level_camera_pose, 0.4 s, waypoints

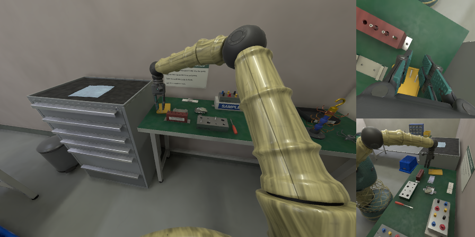R -119 388 699, 3 98 -21, -100 3 0, 26. Base. Camera 465, 0 57 82, 100 0 0
R470597425503598479400503500026 B500500500

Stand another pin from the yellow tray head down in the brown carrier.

R471605433501593463400500498026
